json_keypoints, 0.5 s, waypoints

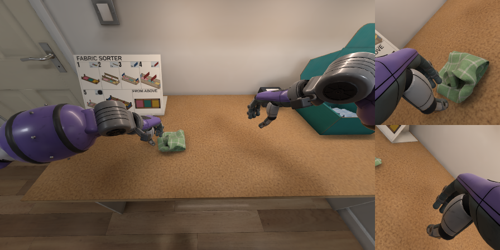R 502 -241 163, 1 1 -100, 94 35 1, 32, tips 15 23 124, 21 70 125, 4 70 125, -13 71 121. L 498 126 64, 0 0 -100, -93 36 0, 31, tips 15 -24 125, 21 -71 125, 4 -70 125, -12 -71 122. Base. Head 0 46. Camera 186 0 463, 70 0 -72, 0 -100 0
{"right": {"points": [500.9, -241.7, 282.9, 478.1, -250.0, 162.5, 526.8, -232.0, 163.3], "thumb": [14.8, 23.0, 124.3], "index": [20.9, 69.9, 125.0], "middle": [3.9, 70.1, 125.3], "ring": [-12.7, 70.6, 121.4]}, "left": {"points": [497.5, 126.5, 183.5, 473.8, 135.6, 63.4, 521.8, 117.1, 63.6], "thumb": [14.9, -23.8, 124.7], "index": [20.8, -70.5, 125.3], "middle": [4.1, -70.0, 125.4], "ring": [-12.4, -70.9, 121.7]}, "base": [0.0, 0.0, 0.000], "head": [0.000, 0.801]}

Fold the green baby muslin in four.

{"right": {"points": [501.3, -241.6, 282.6, 478.4, -250.0, 162.2, 527.1, -232.0, 162.9], "thumb": [14.9, 22.9, 124.3], "index": [21.0, 69.9, 125.0], "middle": [3.9, 70.0, 125.3], "ring": [-12.7, 71.3, 121.3]}, "left": {"points": [513.3, 130.9, 189.0, 493.8, 147.4, 69.0, 533.3, 114.5, 69.1], "thumb": [15.1, -23.6, 124.7], "index": [20.7, -70.6, 125.3], "middle": [4.2, -70.1, 125.3]}, "base": [0.0, 0.1, 0.000], "head": [0.000, 0.804]}
